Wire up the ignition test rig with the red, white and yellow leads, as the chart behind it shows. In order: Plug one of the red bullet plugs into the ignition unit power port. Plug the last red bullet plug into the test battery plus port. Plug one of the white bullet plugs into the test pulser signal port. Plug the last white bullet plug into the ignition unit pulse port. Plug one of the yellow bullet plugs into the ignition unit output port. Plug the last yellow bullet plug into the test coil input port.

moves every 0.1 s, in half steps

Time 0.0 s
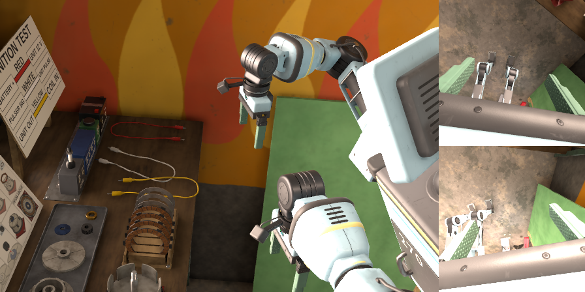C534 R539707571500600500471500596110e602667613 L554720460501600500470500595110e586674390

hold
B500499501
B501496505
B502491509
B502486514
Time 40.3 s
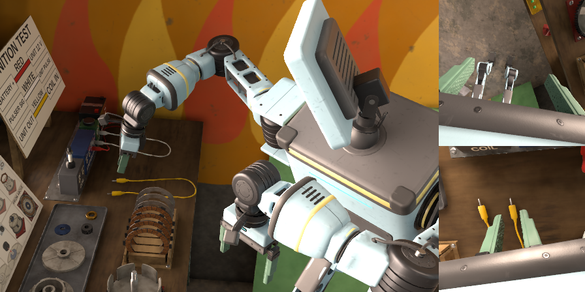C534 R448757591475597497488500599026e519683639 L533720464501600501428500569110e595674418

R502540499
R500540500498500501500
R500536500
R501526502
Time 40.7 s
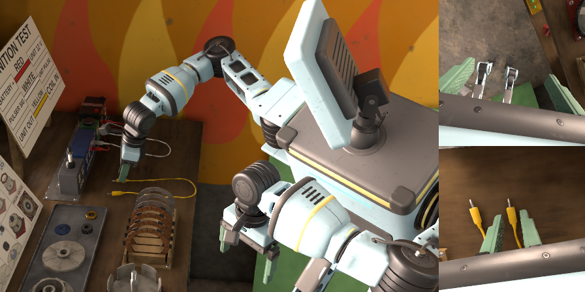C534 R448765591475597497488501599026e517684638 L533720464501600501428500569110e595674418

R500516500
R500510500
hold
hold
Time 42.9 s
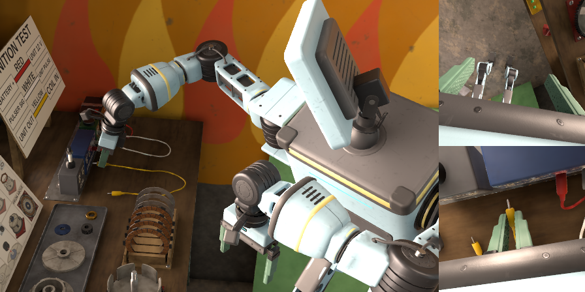C534 R433759598474597501503500600011e511686635 L533720464501600501428500569110e595674418

R492500509
R482500516
R481500512
R485500505
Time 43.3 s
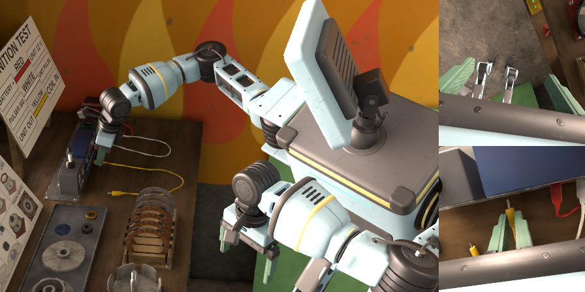C534 R430759600474597501503500600011e510687634 L533720464501600501428500569110e595674418

R489500499
R489500499
R487498500
R485500500
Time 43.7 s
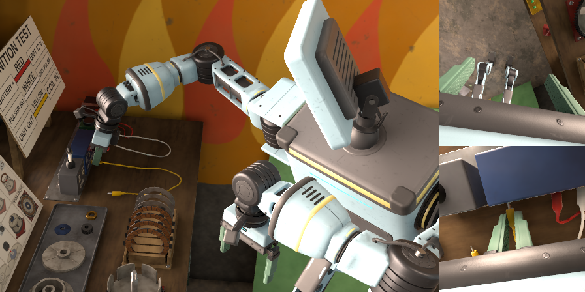C534 R428759600474597501503500600011e509688633 L533720464501600501428500569110e595674418

R482500501
R482502501
R477502501
R475502501
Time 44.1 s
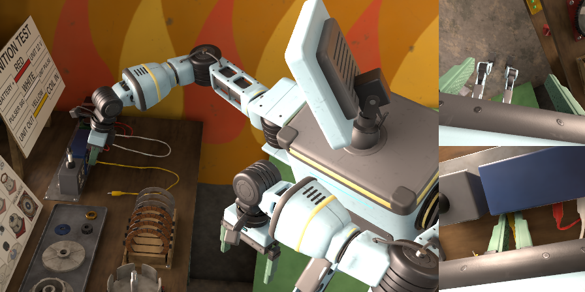C534 R425759600475597501503500600011e506689631 L534720464500600501428500569110e595674418

R478502503
R480502502499500504500
R490502501
R501502502
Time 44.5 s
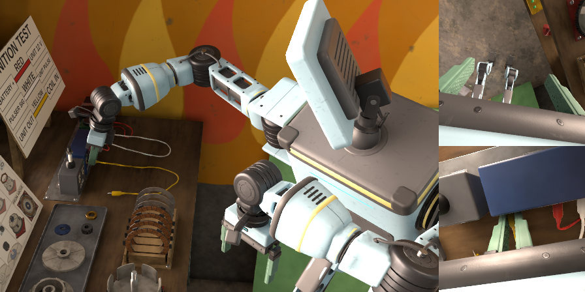C534 R425759600476597501503500600011e506689631 L534720464500600501428500569110e595674418

R502502501
hold
hold
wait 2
R502502501
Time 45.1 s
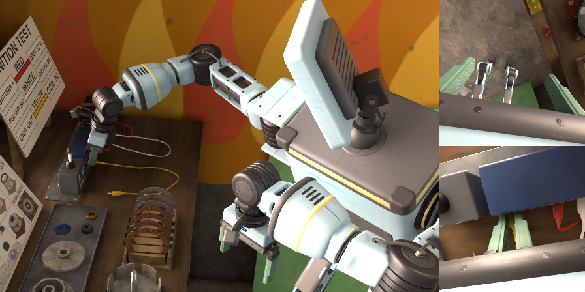C534 R425759600474596501503500600011e507688632 L533720464501600501428500569110e595674418

hold
hold
R502502501499500498515
hold
hold
